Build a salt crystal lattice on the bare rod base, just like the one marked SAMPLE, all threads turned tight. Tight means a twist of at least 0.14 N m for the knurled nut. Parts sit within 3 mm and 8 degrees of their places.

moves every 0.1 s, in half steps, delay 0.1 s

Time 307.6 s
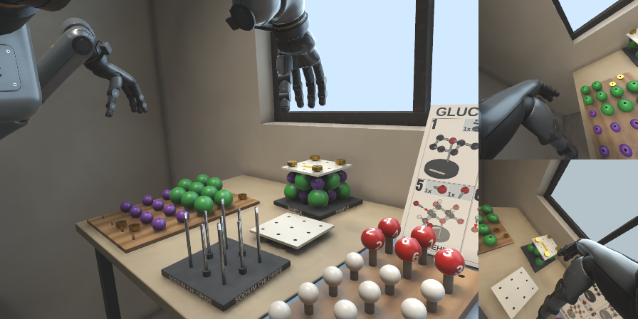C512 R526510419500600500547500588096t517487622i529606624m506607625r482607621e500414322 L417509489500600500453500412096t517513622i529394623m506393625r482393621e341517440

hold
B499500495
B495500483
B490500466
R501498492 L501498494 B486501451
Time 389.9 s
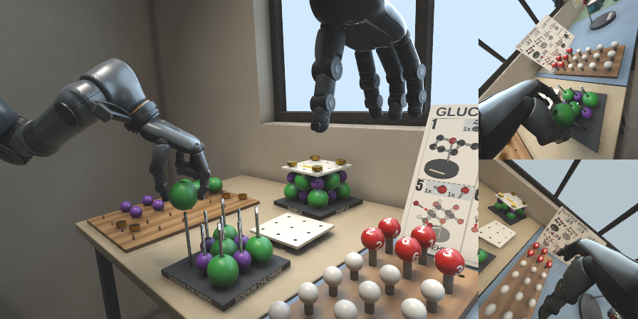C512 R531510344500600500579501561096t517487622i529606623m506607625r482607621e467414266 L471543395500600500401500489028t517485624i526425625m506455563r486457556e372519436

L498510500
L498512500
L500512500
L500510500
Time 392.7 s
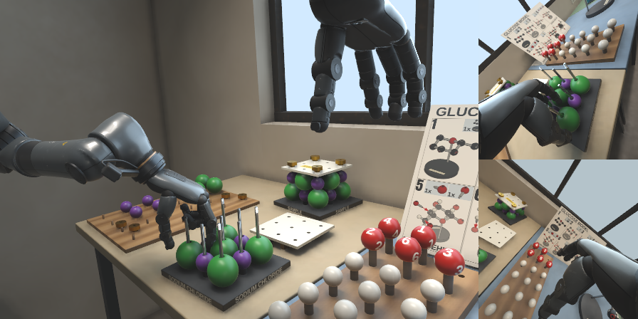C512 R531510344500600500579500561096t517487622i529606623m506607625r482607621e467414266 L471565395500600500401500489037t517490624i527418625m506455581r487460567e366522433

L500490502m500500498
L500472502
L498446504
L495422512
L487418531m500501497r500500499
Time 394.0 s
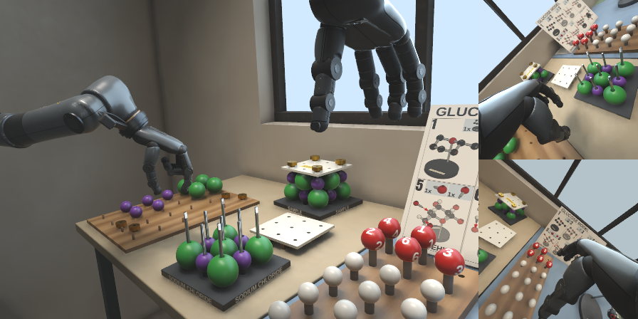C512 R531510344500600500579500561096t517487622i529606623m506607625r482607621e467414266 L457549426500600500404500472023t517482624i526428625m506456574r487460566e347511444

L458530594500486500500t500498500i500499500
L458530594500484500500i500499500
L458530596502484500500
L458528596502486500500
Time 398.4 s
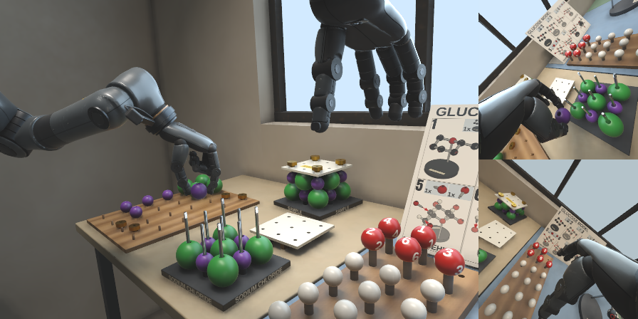C512 R531510344500600499579501561096t517487622i529606623m506607625r482607621e467414266 L477545410499600500402499481015t516476623i525434625m506455564r487458557e369516441

L549486419500512500500
L535500443500510500500
L517514468
L505514488
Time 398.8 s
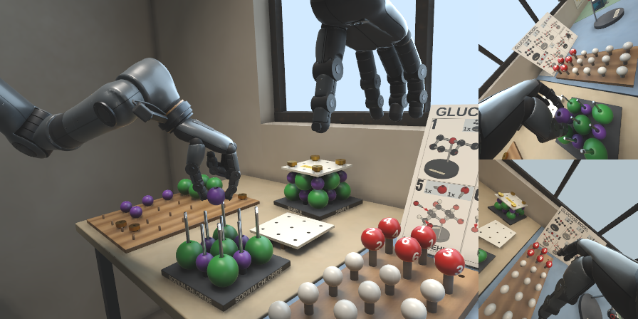C512 R531510344500600500579501561096t517487622i529606623m506607625r482607621e467414266 L486544395499600501401499489015t516476623i525434625m506455564r487458557e384516436

hold
hold
hold
hold
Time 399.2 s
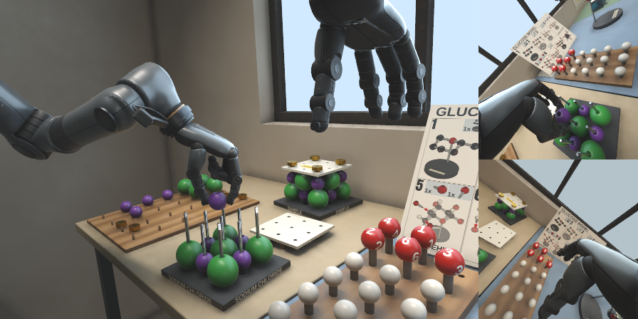C512 R531510344500600500579500561096t517487622i529606623m506607625r482607621e467414266 L486546394500600500401500489015t516476623i525434625m506455564r487458557e385517435

L502502502t505484496r500499499
L502506502
L502506502
L502508502
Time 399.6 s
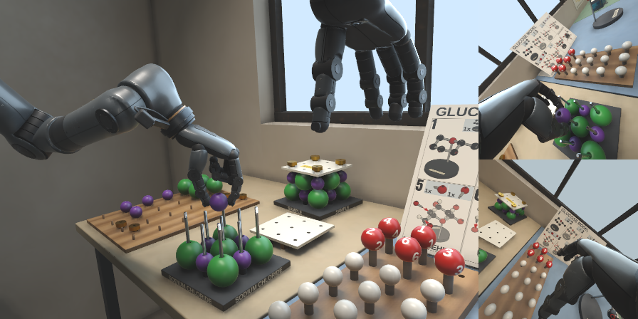C512 R531510344500600500579501561096t517487622i529606623m506607625r482607621e467414266 L486546394500600500401500489015t518476623i525434625m506455564r486457556e385517435

L500510502
L500510500t502484496
L500510500
L500510500
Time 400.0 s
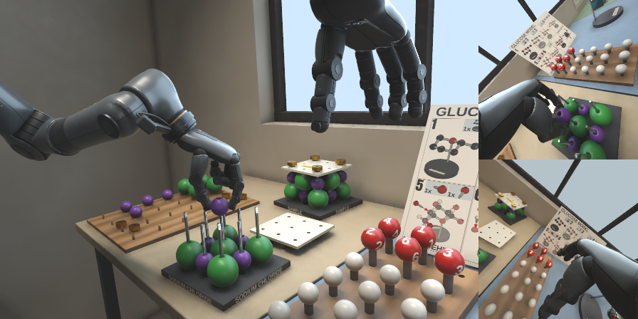C512 R531510344500600500579501561096t517487622i529606623m506607625r482607621e467414266 L487548395500600500401500489015t518476623i525434625m506455564r486457556e384517435

L500512502
L500510500
L500506500
hold
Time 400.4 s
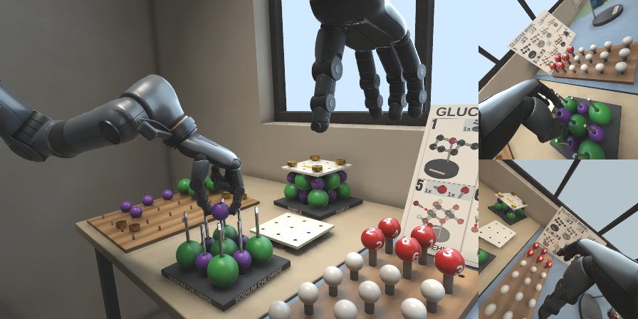C512 R531510344500600500579501561096t517487622i529606623m506607625r482607621e467414266 L487551395500600500401500489015t517476623i525434625m506455564r486457556e384518434

hold
L498500500
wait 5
L498518500
L498536500t501488498i499512497
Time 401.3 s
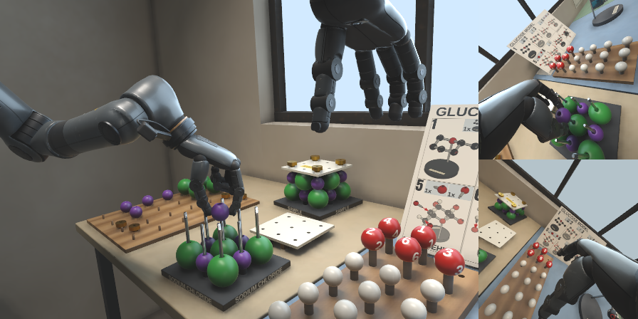C512 R531510344500600500579501561096t517487622i529606623m506607625r482607621e467414266 L487551395500600500401500489015t517476623i525434625m506455564r486457556e384518434

L498542498t501496499i500504499
L498538498t500501500i500500499
L500524500t500502500i500499500
Lt500502500i500499500
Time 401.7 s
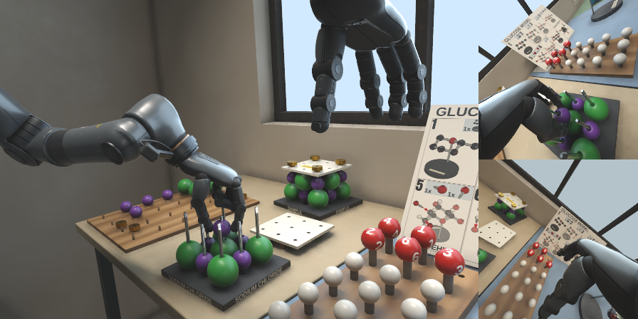C512 R531510344500600500579501561096t517487622i529606623m506607625r482607621e467414266 L486559395499600500401499489017t517477623i525432625m506455564r486457556e382519433

Lt500503500i500499500
Lt500503500i500497500
Li500498500
Lt500501500i500497500m500501504r500501503
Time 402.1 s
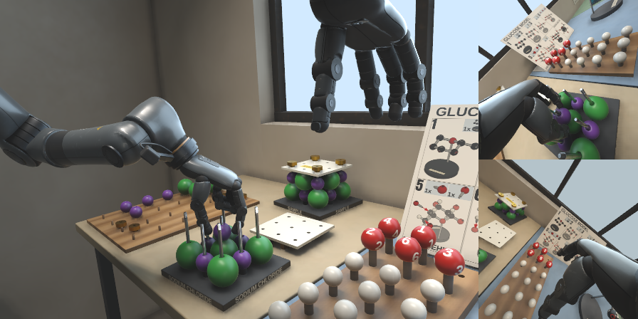C512 R531510344500600500579500561096t517487622i529606623m506607625r482607621e467414266 L487560395500600500401500489021t517480623i526429625m506455564r486457556e382520432

L498496500m500500506r500501505
L498482500t500499500i500499500m500500506r500501505
L496462504m500500506r500501505
L487440515m500501505r500501505
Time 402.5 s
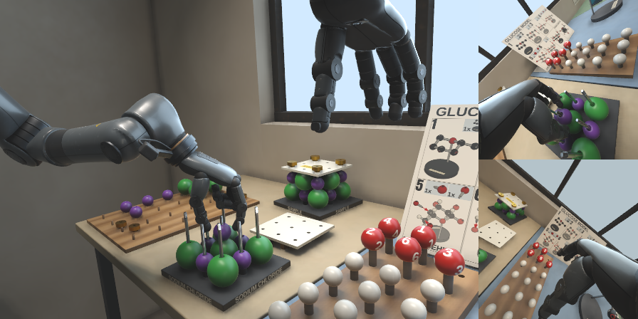C512 R531510344500600500579501561096t517487622i529606623m506607625r482607621e467414266 L486557395500600500401500489022t517480623i526427625m506456570r487458561e382519433

L473428531r500501504e483480534
L454448552500492500500m500500502r500501503e457482538
L438478570498484500500
L431504578498482500500
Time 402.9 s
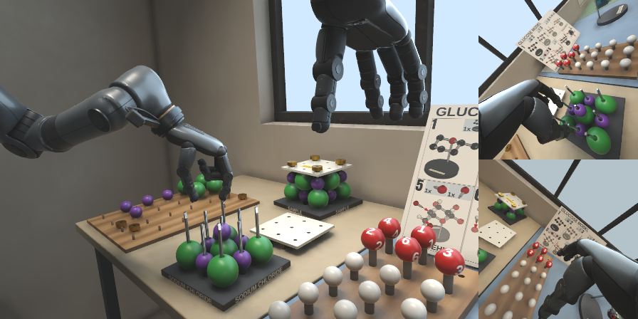C512 R531510344500600500579501561096t517487622i529606623m506607625r482607621e467414266 L479545403500600500401500485021t517480623i526427625m506456574r487460566e377516438

L431518580500484500500
L431526580500486502500
L431526580500486502500
L431526580500486500500
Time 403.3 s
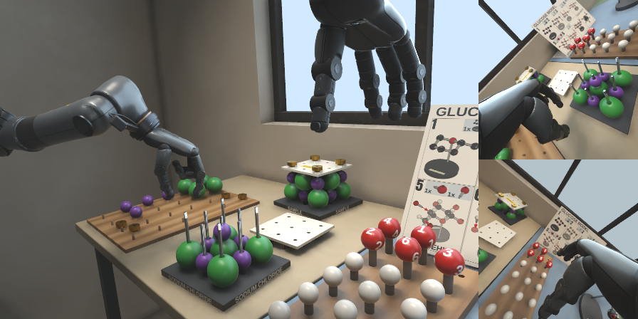C512 R531510344500600500579501561096t517487622i529606623m506607625r482607621e467414266 L464549420500600499404500474021t517480623i526427625m506456575r487460566e358514443

L431526578500486500500e413464510
L429526579500486500500
L431526578500486500500
L431526580502486500500
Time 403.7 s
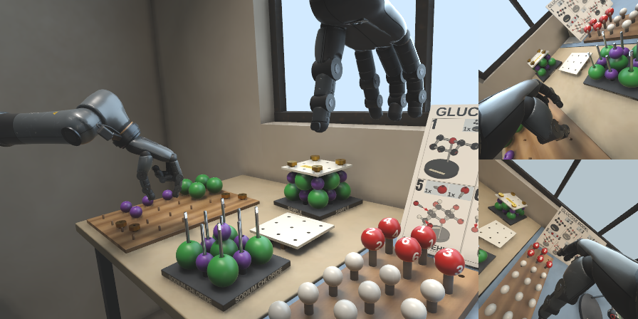C512 R531510344500600500579501561096t517487622i529606623m506607625r482607621e467414266 L449555437501600499407500464021t517480623i526427625m506456575r487460567e338507444

L431526580502486502500
L431526580500486502500
L431526578500486500500
L432524576500486500500
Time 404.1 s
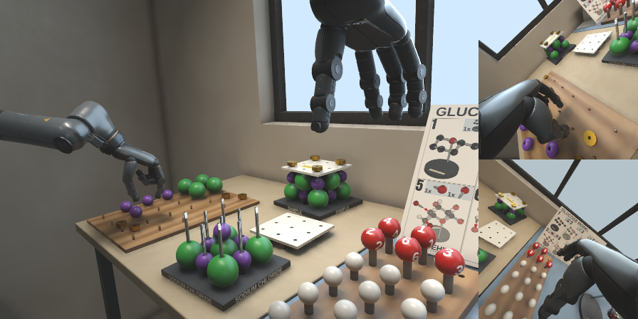C512 R531510344500600500579501561096t517487622i529606623m506607625r482607621e467414266 L434560454500600499411500455021t517480623i526427625m506456575r487460567e324498443

L438526570500486500500e465466493
L458528548500490500500e479482494
L478530526
L493520509
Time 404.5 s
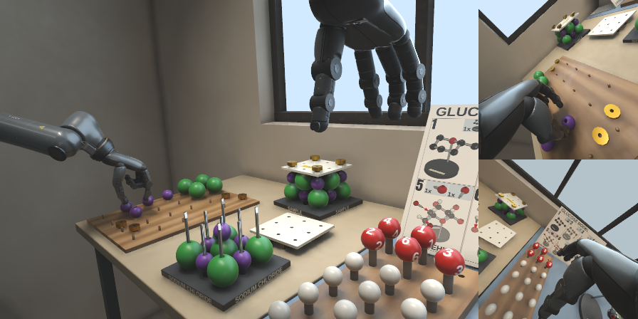C512 R531510344500600500579500561096t517487622i529606623m506607625r482607621e467414266 L423566467501600499415500448021t517480623i526427625m506456575r487460567e316491441

hold
hold
hold
L500514500502500500500
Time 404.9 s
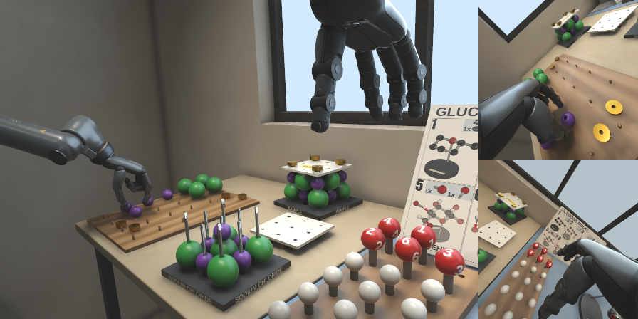C512 R531510344500600500579501561096t517487622i529606623m506607625r482607621e467414266 L422568467500600499415500448021t517480623i526427625m506456575r487460567e316492441

L500526500t500498500i500503500
L500532500t500496500i500505500
L500528500t500496500i500505500
L502518498t500496500i500505500
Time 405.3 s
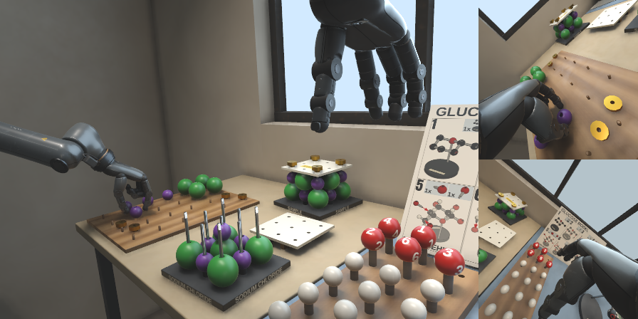C512 R531510344500600500579501561096t517487622i529606623m506607625r482607621e467414266 L422573467500600500415500448017t517477623i526431625m506456575r487460567e317496439

Lt500499500i500503499
L500502500t501492499i499508498m500500498r500500498
Lt502486497i499513496m500500497r500500497
Lt501489498i499509498m500500497
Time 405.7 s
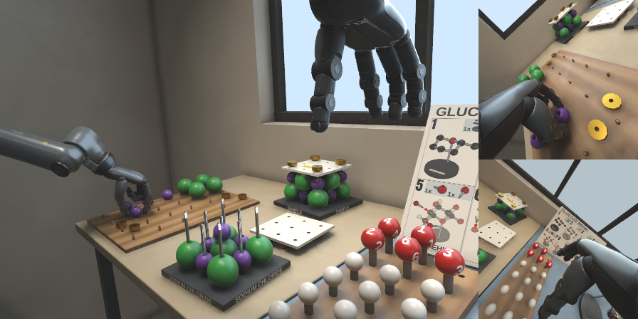C512 R531510344500600500579500561096t517487622i529606623m506607625r482607621e467414266 L422574467500600500415500448015t516477624i525433625m506456574r487460565e317497439

Lt502494499i500505499m500500497r500500497
L500496500m500500497r500500497
L500480500m500500497r500500497
L504462498t501494499m500500497r500500497
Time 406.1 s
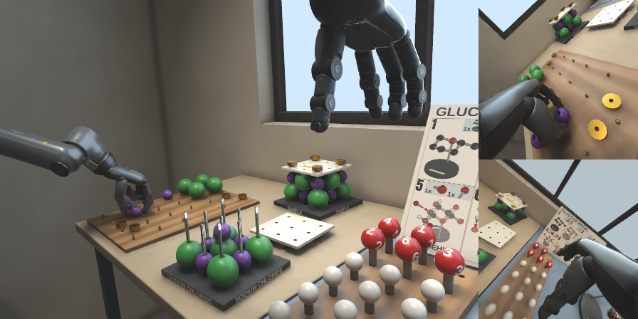C512 R531510344500600500579501561096t517487622i529606623m506607625r482607621e467414266 L422574467500600500415500448015t517476624i525433625m506456570r487460562e317497439

L522450480500504502500
L545446460500508502500m500500497r500499498
L563452442500510500500
L572464433500512500500
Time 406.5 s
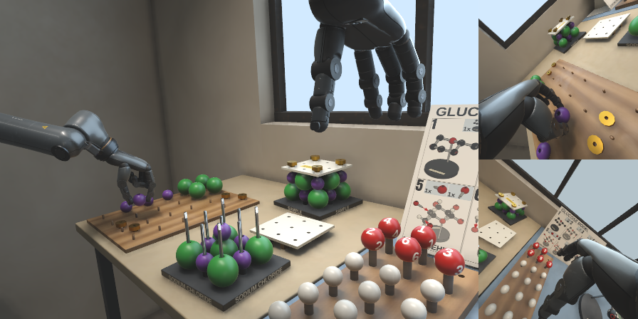C512 R531510344500600500579500561096t517487622i529606623m506607625r482607621e467414266 L429563462500600500413500451015t517476624i525433625m506456566r487459559e319495442

L576468429500512500500m500499498r500499499
L578468429500512500500t501492498i499507498e568538514
L578468429500512500500t501493498r500499499e573536514
L576470429500514500500t501492498i499508498r500499499
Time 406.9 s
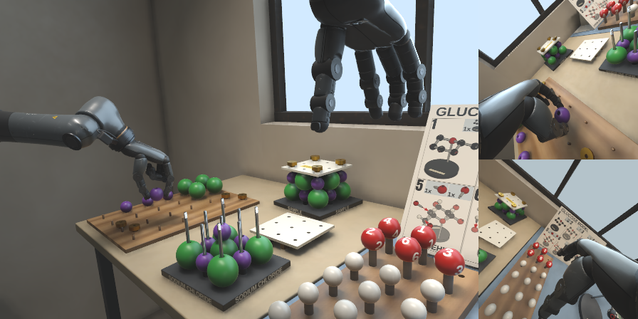C512 R531510344500600499579500561096t517487622i529606623m506607625r482607621e467414266 L445556447500600501409500458015t517476623i525433625m506455564r487458558e331503444

L576470429500514500500t501494499i499506498
L576470429500512500500t501492499i499508498
L576470429500512500500t501494499i499505498
L578468429500512500500
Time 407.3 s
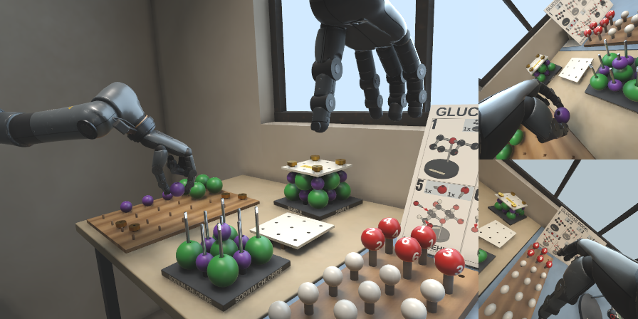C512 R531510344500600499579500561096t517487622i529606623m506607625r482607621e467414266 L462550431500600501406500467015t516476623i525433625m506455564r486457557e348510445

L578468429498512500500
L576470429498514498500e595504490
L576470429500514498500e595498488
L576468429500512500500t501493499i499507499e595496480
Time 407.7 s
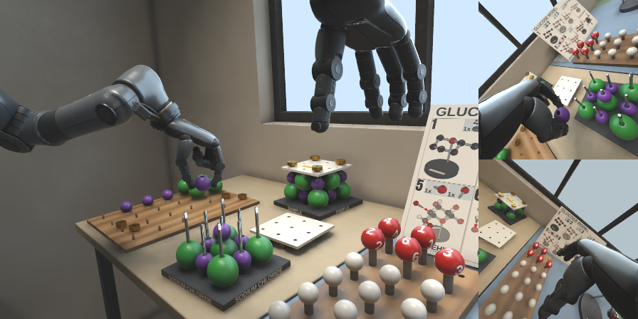C512 R531510344500600499579501561096t517487622i529606623m506607625r482607621e467414266 L478544416500600500403500476015t516476623i525433624m506455564r486457557e369513443

L576468429500512500500t502491498i499509498e594492474
L574472429500512498500t502490498i499511498e590486470
L570490434500512498500t502488498i499512497
L561508444500510498500t502487497i499513496
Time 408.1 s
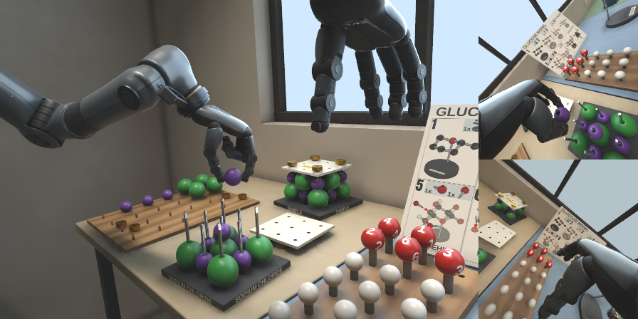C512 R531510344500600499579500561096t517487622i529606623m506607625r482607621e467414266 L495538401500600501401500485015t517476623i525433625m506455564r486457557e390511438

L537526465500506498500t502486497i499514496
L515536487t502484496i499515495
L502528500i499515496
Lt502489498i499510498m500500499r500500499
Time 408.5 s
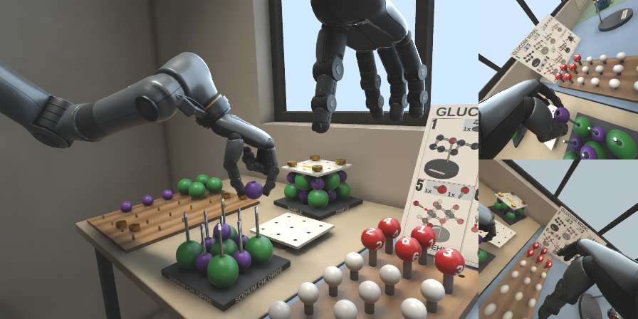C512 R531510344500600500579501561096t517487622i529606623m506607625r482607621e467414266 L502544394500600501401500489014t516475623i525434624m506455564r486457557e398511432

Lt502494499i499506499
Li499507498
Lt502494499m500500501r500500501
L500504500498500500500
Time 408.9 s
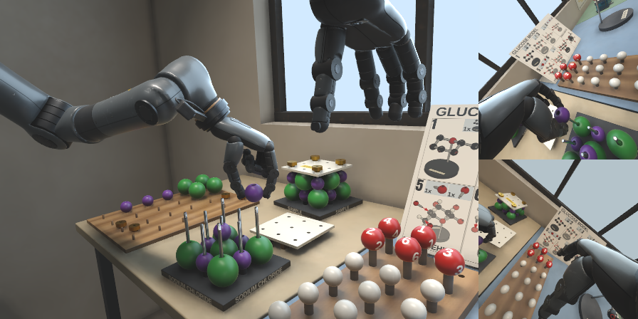C512 R531510344500600500579501561096t517487622i529606623m506607625r482607621e467414266 L502544395500600501401500489015t516476623i525433625m506455563r486457556e398511432

L500508500
L502510500
L502512500
L500512500
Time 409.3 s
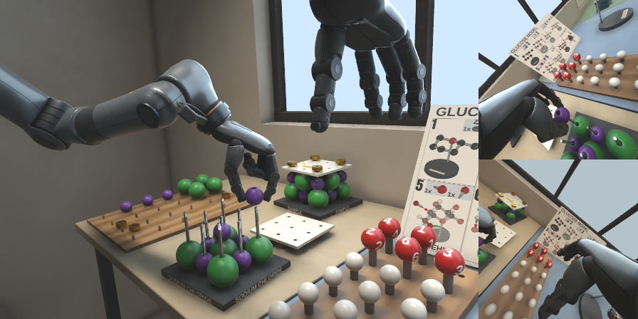C512 R531510344500600500579501561096t517487622i529606623m506607625r482607621e467414266 L502546395500600500401500489015t517476623i525433625m506455564r486457557e398512432

L498512500
L498512500
L500512500
hold
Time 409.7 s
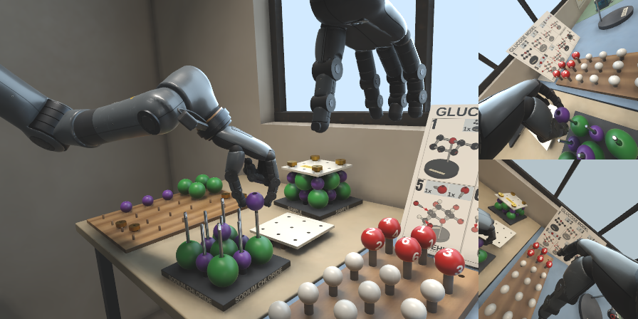C512 R531510344500600500579501561096t517487622i529606623m506607625r482607621e467414266 L502548395500600500401500489015t517476623i525433625m506455564r486457557e397513432

hold
hold
L498512500
L498526500
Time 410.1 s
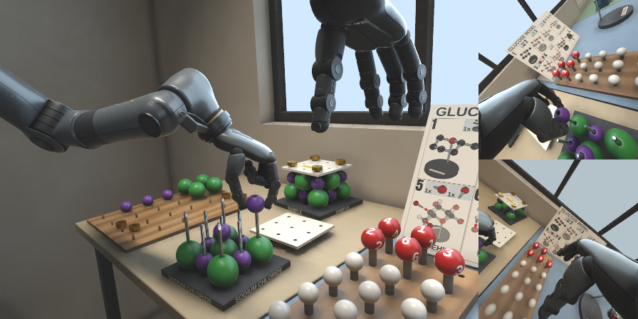C512 R531510344500600500579501561096t517487622i529606623m506607625r482607621e467414266 L502549395500600500401500489015t517476623i525433625m506455564r486457557e397513431

L498538500
L500546500t501494499i499506499
L498540498t501498500i500502500
L498530498t500501500i500499500
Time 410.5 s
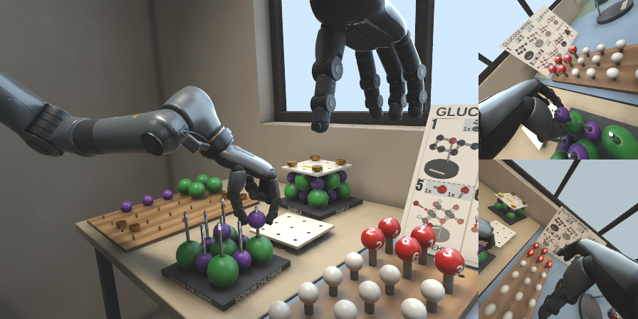C512 R531510344500600500579501561096t517487622i529606623m506607625r482607621e467414266 L502558395500600500401500489015t517476623i525432625m506455564r486457557e396515430

L500516500t500502500i500499500
L500506500t500503500i500499500
Lt500503500i500498500
Li500498500
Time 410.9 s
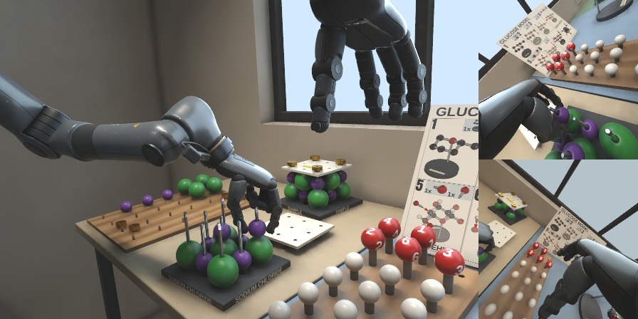C512 R531510344500600500579501561096t517487622i529606623m506607625r482607621e467414266 L502561395500600500401500489019t517478623i526431625m506455564r486457557e395516429

Li500498500m500500501r500500501
Li500498500m500501505r500501505
L500496500m500502507r500502506
L498480502m500501507r500502507
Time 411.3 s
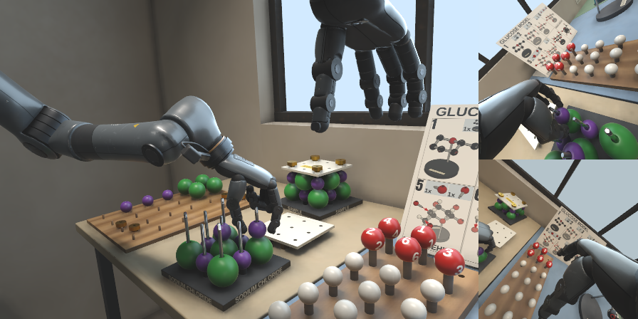C512 R531510344500600500579501561096t517487622i529606623m506607625r482607621e467414266 L502560395500600500401500489021t516480623i526428625m506456567r487458560e395516429

L496460504m500500505e503486516
L487438517m500499504r500500503
L475426532m500500502
L455446556500508502500r500500501
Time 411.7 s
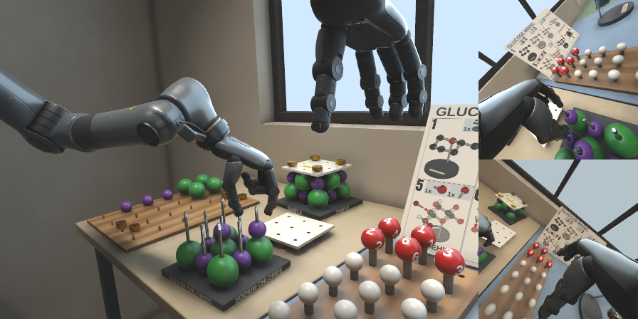C512 R531510344500600500579501561096t517487622i529606623m506607625r482607621e467414266 L500550397500600500401500489021t516480623i526427625m506456574r487460566e395513432

L438474576500514502500
L431500586500514500500
L430514589500514500500
L431520586498512502500
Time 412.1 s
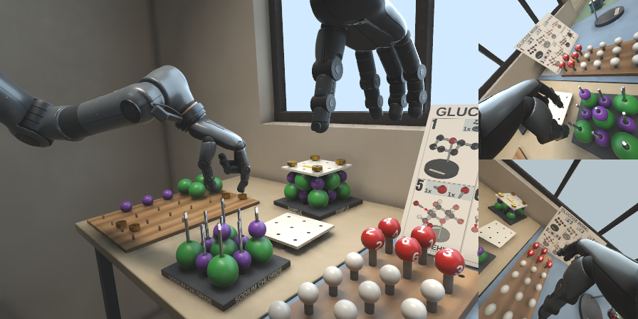C512 R531510344500600500579501561096t517487622i529606623m506607625r482607621e467414266 L487546413501600500400501498021t516480623i526427625m506456574r487460566e381511443

L433520584498512502500e417470539
L433520584500512500500e417462537
L433520584500512500500
L433520586500512500500
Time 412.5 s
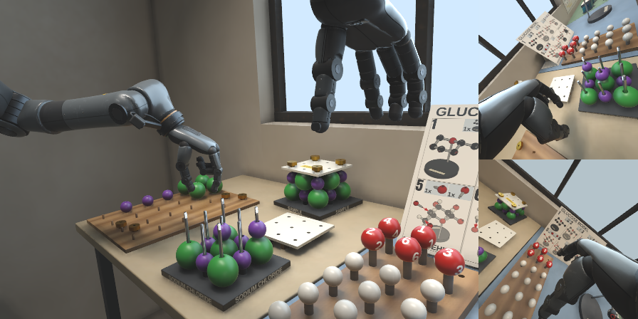C512 R531510344500600500579501561096t517487622i529606623m506607625r482607621e467414266 L473550431500600500400500507021t516480623i526427625m506456574r487460566e363505451

L433520584500512500500
L433520584500510500500
L431520586500510500500
L431520586500512502500
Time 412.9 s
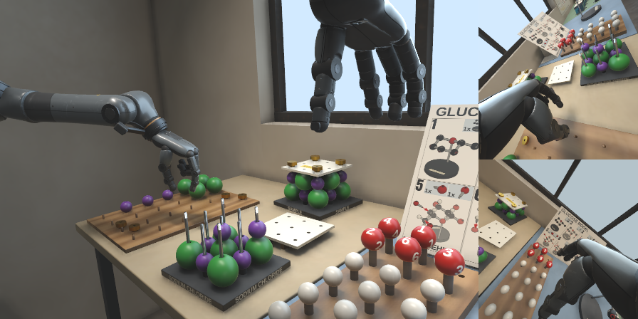C512 R531510344500600500579500561096t517487622i529606623m506607625r482607621e467414266 L458555449501600500401500516021t516480623i526427625m506456574r487460566e347495455

L433520586500512502500
L433520584500512500500
L431520584500512500500
L433520584500512500500
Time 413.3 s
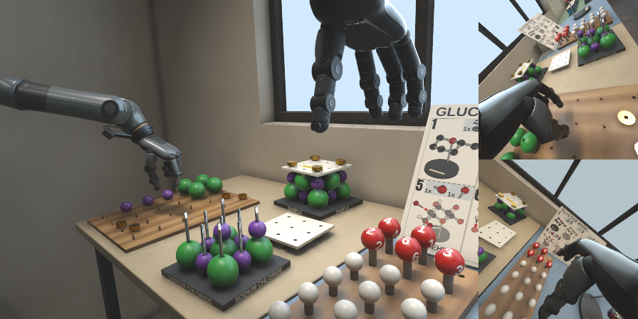C512 R531510344500600500579501561096t517487622i529606623m506607625r482607621e467414266 L443559467500600500403500525021t516480623i526427625m506456574r487460567e338485457

L433520584500512500500
L435520582500512502500
L440520576500510502500
L458526552500508500500
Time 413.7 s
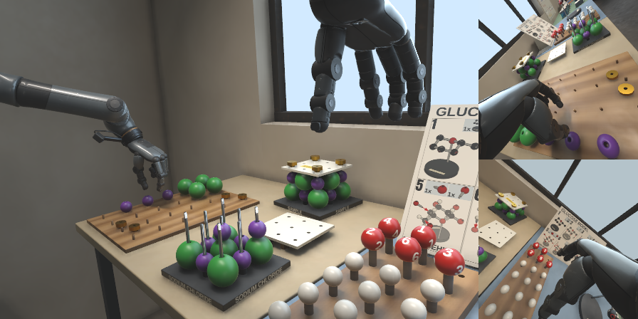C512 R531510344500600500579500561096t517487622i529606623m506607625r482607621e467414266 L429563485500600500406500533021t516480623i526427625m506456574r487460567e335482457

L478528526
L491518509
hold
hold
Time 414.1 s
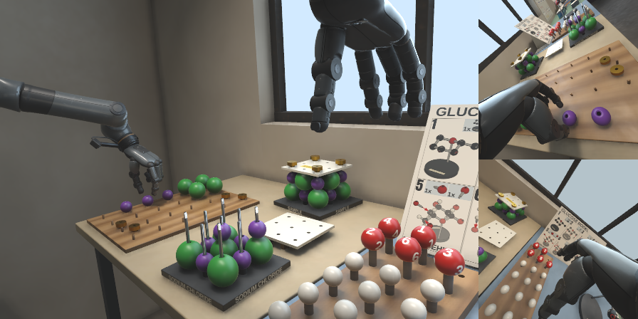C512 R531510344500600500579500561096t517487622i529606623m506607625r482607621e467414266 L424568491500600500407500536021t516480623i526427625m506456574r487460567e336485456

hold
L504514498500500502500
L503528494t500498500i499504499
L503534494t500495500i499506499
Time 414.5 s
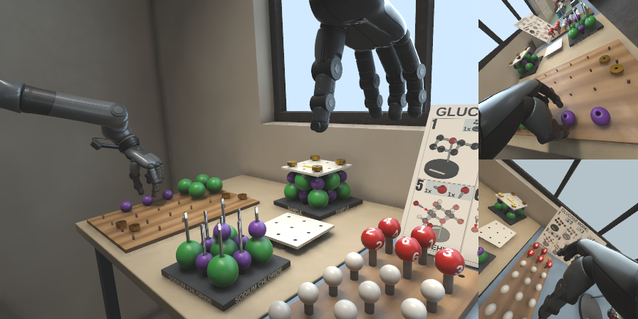C512 R531510344500600500579500561096t517487622i529606623m506607625r482607621e467414266 L425570490499600500407500536021t516480623i526428625m506456574r487460567e336486456

L502530498
L500518498t500496500i499504500
Lt501501500
Lt501497500i500501500
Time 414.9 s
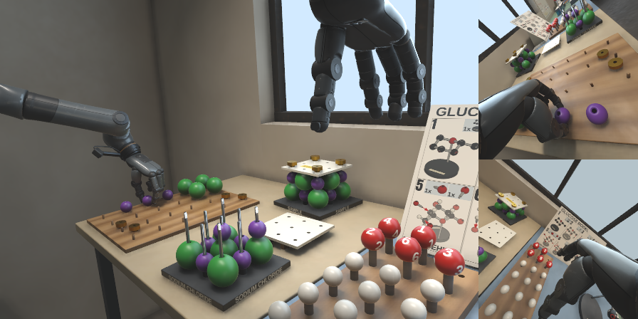C512 R531510344500600500579500561096t517487622i529606623m506607625r482607621e467414266 L425575490499600500406499535016t516477624i525433625m506456574r487460567e338489455

Lt501491498i499507498m500500498r500500498
L500502500t501484496i499512496m500500497r500500497
Lt502484496i499513496m500500497
L502496500t502484497i499514496m500500497r500500497
